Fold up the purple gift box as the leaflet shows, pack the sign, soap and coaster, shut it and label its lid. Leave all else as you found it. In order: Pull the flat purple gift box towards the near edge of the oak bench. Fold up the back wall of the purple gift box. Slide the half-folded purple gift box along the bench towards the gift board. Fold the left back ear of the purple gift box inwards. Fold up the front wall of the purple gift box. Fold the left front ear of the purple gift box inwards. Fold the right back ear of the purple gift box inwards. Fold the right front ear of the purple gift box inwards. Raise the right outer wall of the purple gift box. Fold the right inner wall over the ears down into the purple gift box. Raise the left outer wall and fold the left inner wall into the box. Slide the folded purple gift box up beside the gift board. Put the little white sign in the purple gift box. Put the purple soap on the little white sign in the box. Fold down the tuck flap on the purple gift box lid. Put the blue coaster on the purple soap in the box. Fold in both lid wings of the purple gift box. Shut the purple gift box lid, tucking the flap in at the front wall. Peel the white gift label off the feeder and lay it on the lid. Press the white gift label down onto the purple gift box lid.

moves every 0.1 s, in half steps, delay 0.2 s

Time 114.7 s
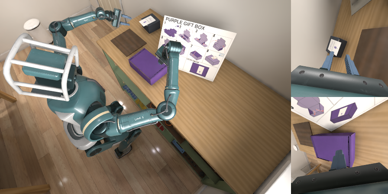C563 R503682400469588536567547443000e507660312 L452682506581554522455582465036e340654460

L538540522504504501500
L514516507
hold
hold
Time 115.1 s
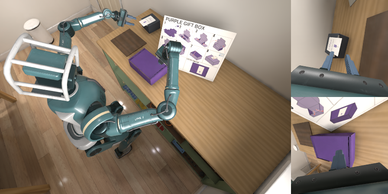C563 R503683401469588536567547443000e507660312 L458690512582554521453583470036e349657462

L521504503
L540510505500502500500
L548516505
L543516508500502500500
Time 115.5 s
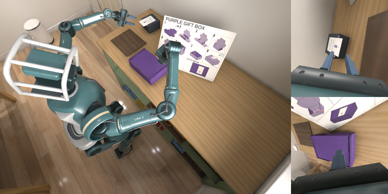C563 R503683401469588536567547443000e507660312 L462691512582554520453583471036e353658462

L537512508
L530510507500500500464
L519502504
L507494502
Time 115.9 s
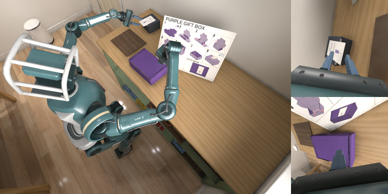C563 R503683401469588536567547443000e507660312 L470694513582554519452583471031e362660463

hold
hold
hold
L500504498
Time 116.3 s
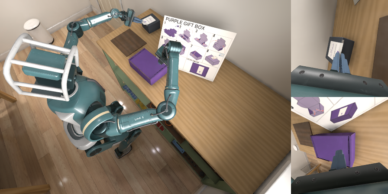C563 R503683401469588536567547443000e507660312 L472692514582553520453583471000e363659463

hold
L498502499
L497496497
L495488497
L489478496
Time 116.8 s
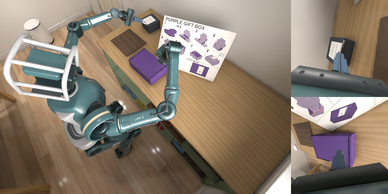C563 R503683401469588536567547443000e507660312 L472692514582553520453583471000e363659462

L483462496
L478450495
L467440491
L459440483
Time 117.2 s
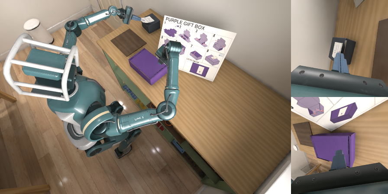C563 R503683401469588536567547443000e507660312 L468685513582554520452583471000e359656462

L466458451501498498500e438472490
L476478415e435470487
L484488397503496495500
L483492395503496495500
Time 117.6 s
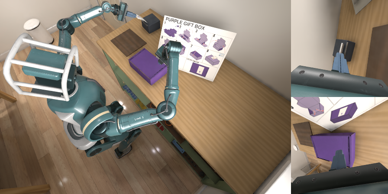C563 R503683401469588536567547443000e507660312 L461675503582553521454584471000e348650460

L486494392503496495500
L491494393501496496500e470502493
L497496392501496496500
L502500395503496495500
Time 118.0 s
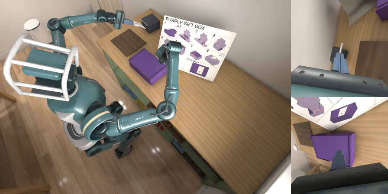C563 R503682400469588536567547443000e507660312 L458674481583549525458586472000e338648457

L505500394503496495500
L510500395503496495500
L512502394503496495500
L512502394503496495500e550474502
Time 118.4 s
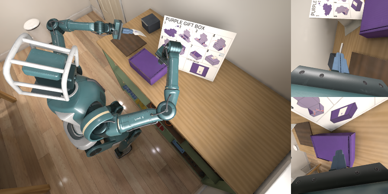C563 R503683401469588536567547443000e507660312 L459674456584545530462589473000e339647458

L514504396501496496500e564464499
L518504397501496496500
L527506399503496495500
L536508403503496495500
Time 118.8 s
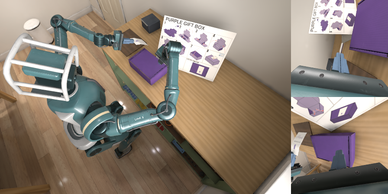C563 R503683401469588536567547443000e507660312 L462674436585542533466590474000e353641458

L546510407503496497500e628466469
L552510409503496497500e630460450
L557510410503496495500e629466438
L552510418503496495500e613480438
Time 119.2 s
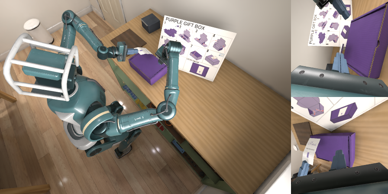C563 R503683401469588536567547443000e507661312 L473676413585538537470592475000e379633452

R500500500 L533508447
hold
L500500500
hold
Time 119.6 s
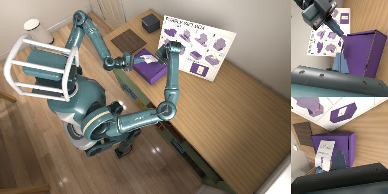C563 R503683400469588536567547443000e507661312 L478677404585536539471593475000e395631443

L502504501
L503514503
L503528505
L498534499
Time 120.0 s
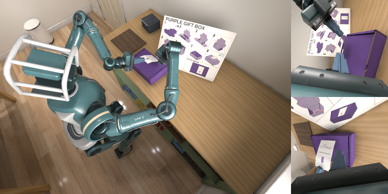C563 R503683400469588536567547443000e507661312 L479679405585536539471593475000e395632443

R499502502 L490534492
R484508520 L487532489
R466514539 L489532490
R458518549 L492530494
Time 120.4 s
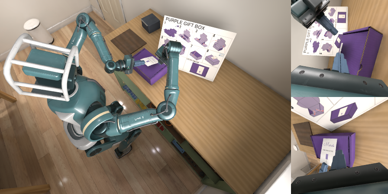C563 R502683402469588536567547443000e507661314 L477686403585536539471593476000e398636443

R459518551500500498500 L495526495e515508494
R461516551 L497518497
R462518546 L498510499
R476526528 L498504500
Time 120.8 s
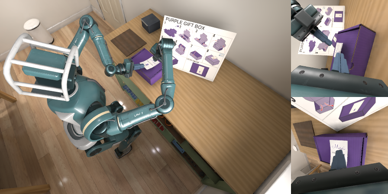C563 R494687413470588536567546442000e504661323 L476691402585536539471593476000e401638443

R490532511
R500532500 L500500500
R500526500 L500500500500498500512
R500516500
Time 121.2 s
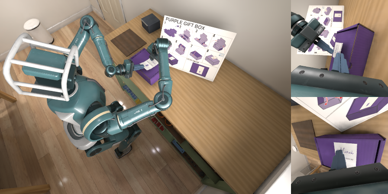C563 R491693416470588536567546442000e504664325 L476692402585536538471593475000e402638443

L498500499
hold
hold
hold
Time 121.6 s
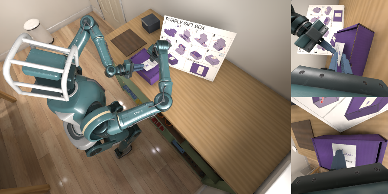C563 R490694417470588536567547443000e504665325 L476692402585536539472593475012e402638442

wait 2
L492498492
L482498486
L473494482
R500504500 L468490487498500500500
R500488498 L465484510490500511500
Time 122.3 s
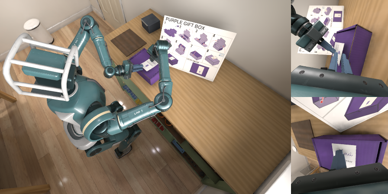C563 R490694417470588536567547443000e504665325 L472691400585536539472593475012e403638442

R495474495 L466476537482500521500
R474474479e506482480 L463470550477500526500
R458492463 L461470551477500526540
R466516469 L457472560479500524540e377496538
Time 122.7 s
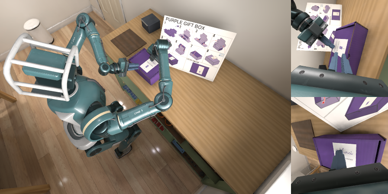C563 R488691415470588536567546442000e504662323 L465686405579550534461585466012e387635449

R484530485 L454474573480500521540e374508532
R495526497500498502500 L452478583482500521537e377522527
R500508500 L453480585484500520500e389530518
R498486499 L453480585484500518500e403532509
